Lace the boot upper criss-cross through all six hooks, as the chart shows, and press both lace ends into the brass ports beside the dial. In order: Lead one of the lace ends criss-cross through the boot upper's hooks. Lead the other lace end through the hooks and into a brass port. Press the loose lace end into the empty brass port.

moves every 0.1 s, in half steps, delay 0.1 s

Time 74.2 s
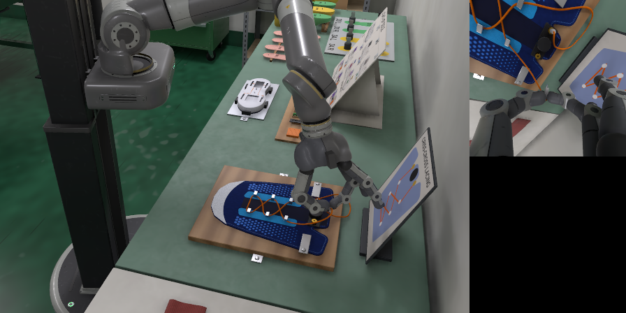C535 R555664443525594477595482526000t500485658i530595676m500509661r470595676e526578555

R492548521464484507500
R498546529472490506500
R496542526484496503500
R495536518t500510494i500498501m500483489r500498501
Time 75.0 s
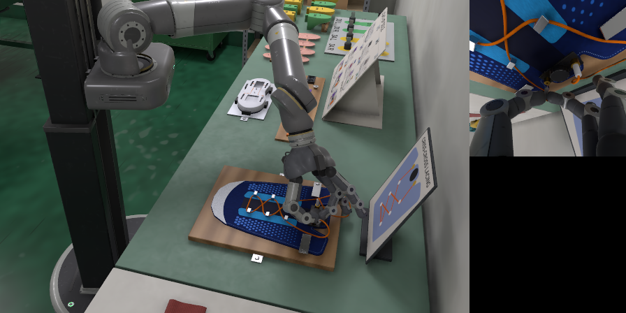C535 R552679451525585453591497541000t500485658i530592677m500509661r470592677e522601580

R495498509
R498500505
R499500503
hold
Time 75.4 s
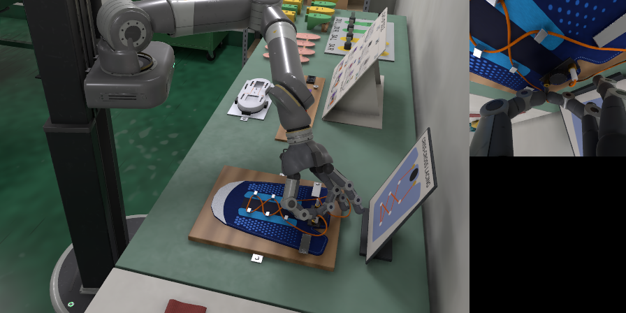C535 R551678453524585453591497541000t500485658i530593676m500509661r470593676e522601582

hold
R500494500
R500488500497500499500t500508495i500501500m500487492r500501500
R497490503
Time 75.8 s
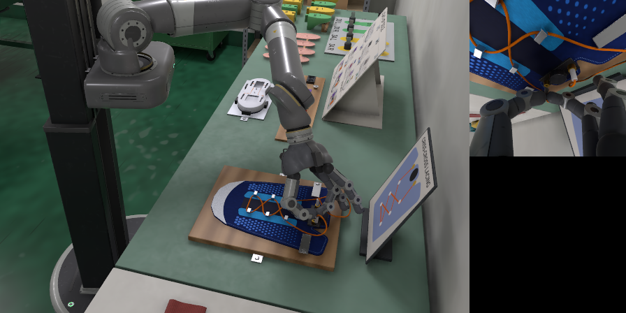C535 R551678453524585453591497541000t500485658i530593676m500509661r470593676e522600582

R494494507497500499500
R496498506497500497500
R498502505
R498506505498500501500
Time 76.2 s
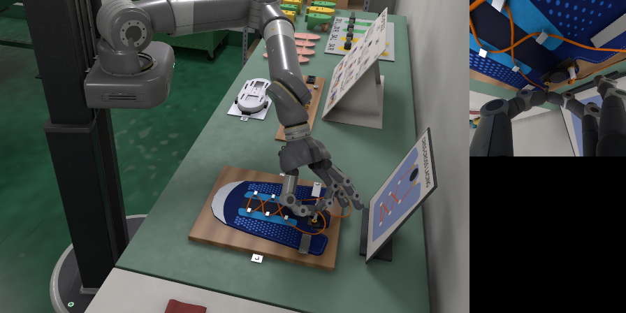C535 R550676454526583451591496541000t500485658i530594676m500509661r470594676e520601585

R499510503
R498514501
R498514501t500509495m500485491
R500514500t500511493m500483489
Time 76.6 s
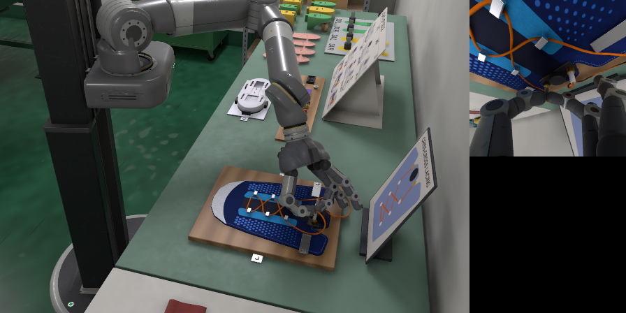C535 R550678455526583450591497541000t500485658i530594676m500509660r470594676e520602585

R500512500t500512492m500480487
Rt500514491m500478485
Rt500516490m500476483
Rt500518488m500472479
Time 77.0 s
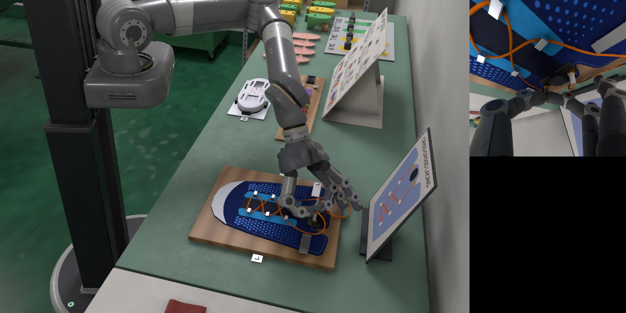C535 R550678455526583450591497541000t500485658i530594676m500509660r470594676e520602585

R500514500t500519486m500470477
R500516500
R500518500
R500520500
R498516501
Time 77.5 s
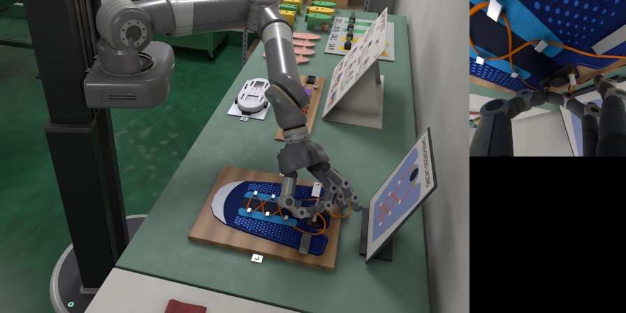C535 R550679455526583450591497541000t500485658i530594676m500509660r470594676e520602585

R498518501
R500520500
R500522500e501516497
R498524501e501516497
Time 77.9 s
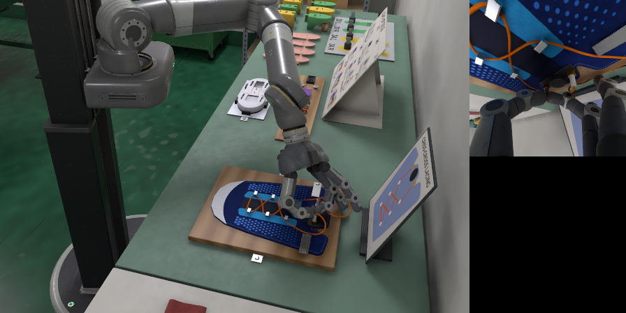C535 R550679455526582449591497541000t500485657i530594676m500509660r470594676e520602585

R498526501e501514497
hold
hold
hold
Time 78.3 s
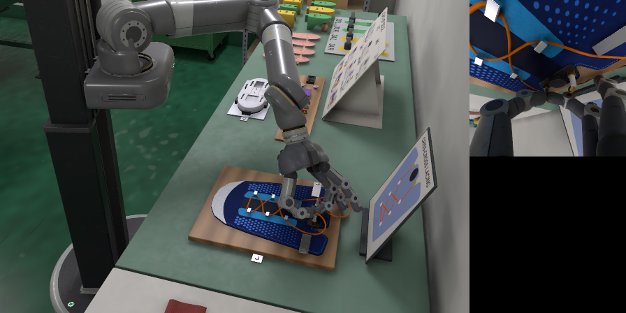C535 R550679455526582449591496541000t500485657i530594676m500509660r470594676e520604586

R500518500
R500510500
R501502497
R501496497
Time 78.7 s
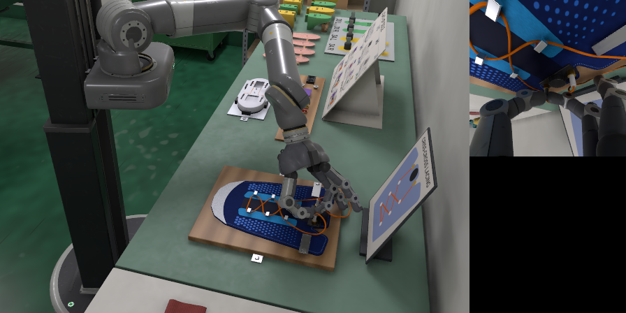C535 R550679455525583450591497541000t500485658i530594676m500509661r470594676e520602585

R501496497
R501496497
hold
hold
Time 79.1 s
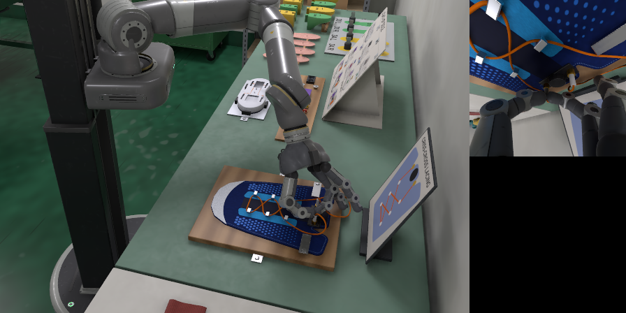C535 R550679455525583450591497541000t500485658i530594676m500509661r470594676e520602585

R500500500
hold
hold
hold
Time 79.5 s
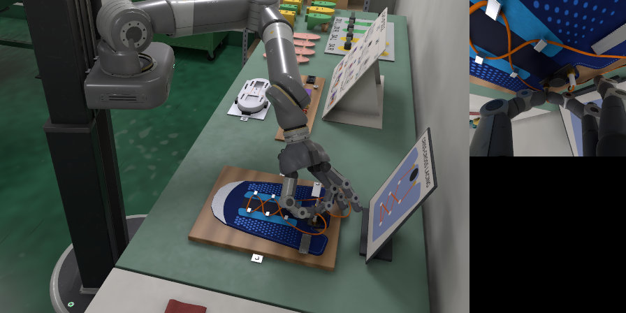C535 R550679455525583450591497541000t500485658i530594676m500509661r470594676e520602585

Rt500512493m500480487
Rt500502499m500496498
Rt500499500m500501500
Rt500497500m500503500
Rt500496500m500504500
Rt500493500i500506497m500509500r500506498
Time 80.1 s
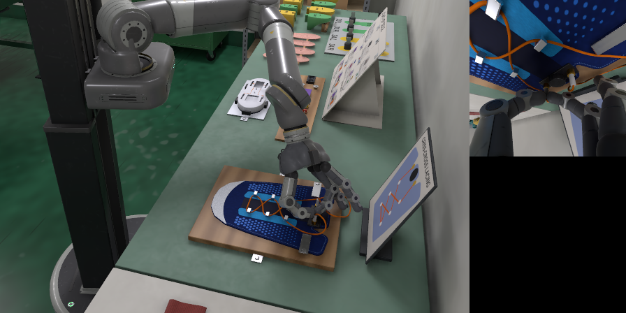C535 R550679455525583450591497541001t500484658i530594676m500509661r470594676e520602585

Rt500487500i500516491m500515499r500515492
Rt500491500i500517491r500517491
Ri500516490m500508500r500516490
Rt500499500i500514490m500503500r500515490
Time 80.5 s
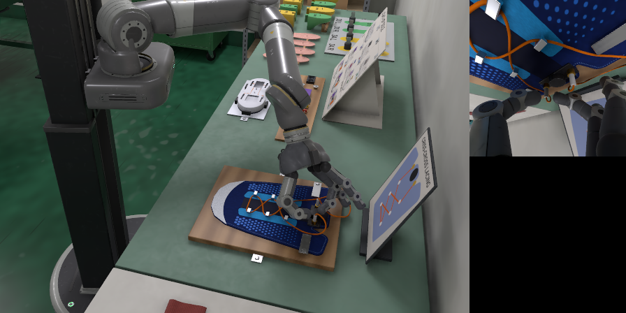C535 R550679454525583450591497541026t500474658i530609669m500523660r470609669e520602585

Ri500513490r500513490
hold
R500490500r500505495
R499464498i500502498
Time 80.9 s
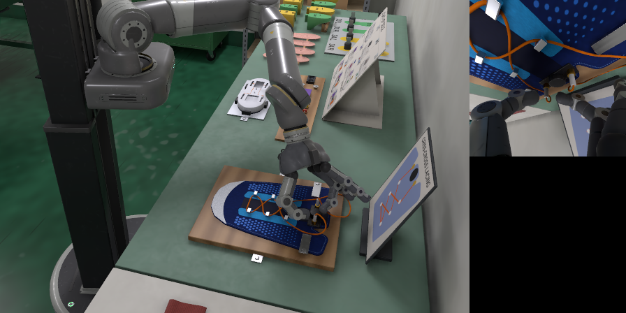C535 R550679455525583450591497541028t500473658i530623658m500524660r470623659e520601585

R498442501506502499500e501454493
R494436507520510502500i500501499r500501499e506426473
R484442513533518505500
R467446525541522508500
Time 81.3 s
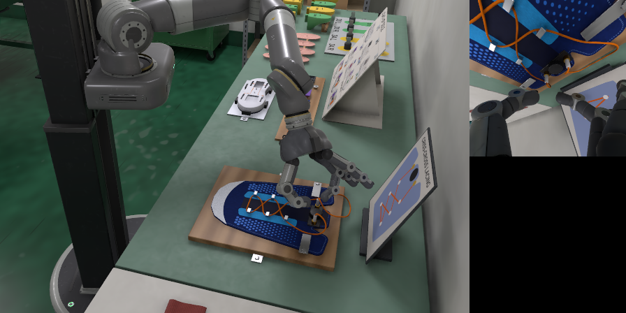C535 R550668455524586455592495538028t500473658i530624657m500524660r470624657e521592583

R452450536547524508500
R441452539550524509500e491402434
R435454531549526507500
R432450514546528502500
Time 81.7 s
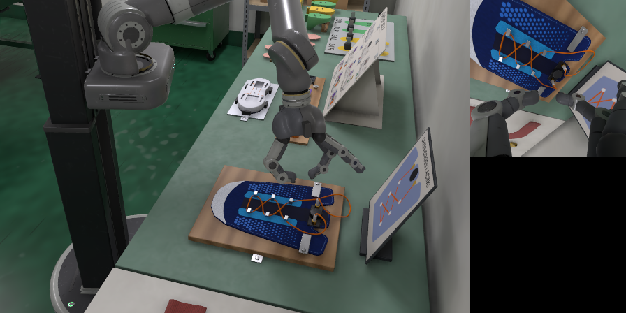C535 R540657463513598483598490519028t500473658i530625657m500525660r470624657e520569571

R428446501541528495500
R423442488535530489500
R425446483529528487500e465432415
R434454479525524487500e467448420
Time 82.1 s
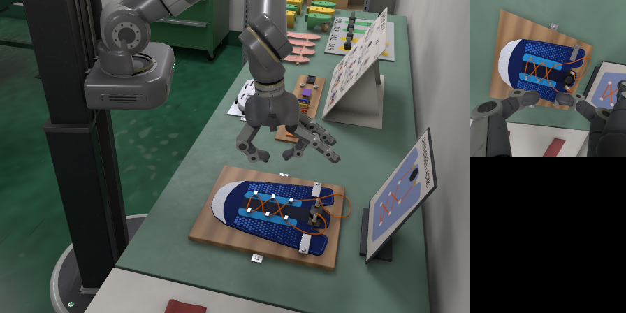C535 R522644464518598512598483490028t500473658i530625657m500525660r470624657e512546548

R451466478518518492500
R475484487511510495500
R492496497
R500498500
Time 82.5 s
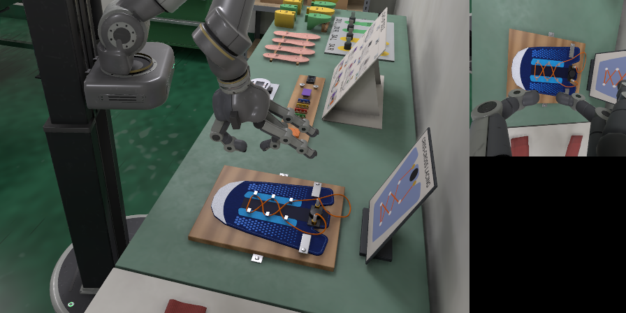C535 R513638461526594520595479477028t500473658i530625657m500525660r470624657e507540539

hold
hold
hold
hold
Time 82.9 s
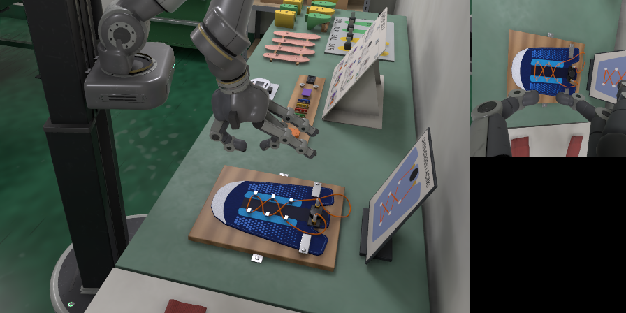C535 R513637461526594520595479477028t500473658i530625657m500525660r470624657e507540539

hold
hold
hold
hold
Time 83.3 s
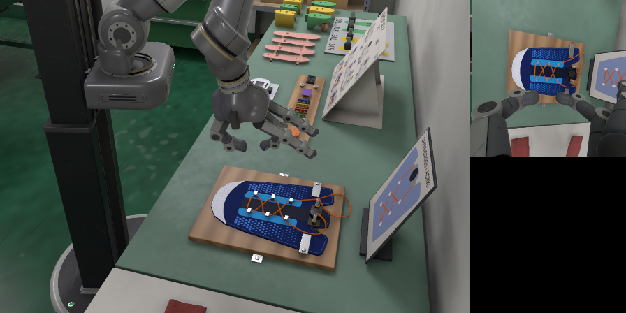C535 R513637461526594520595479477028t500473658i530625657m500525660r470624657e508540539

hold
hold
hold
hold
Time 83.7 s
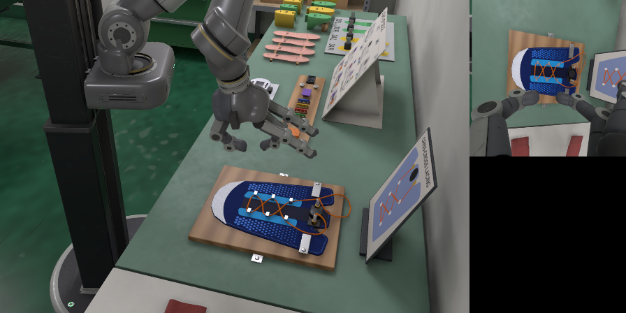C535 R513637461526594520595479477028t500473658i530625657m500525660r470624657e508540539

done
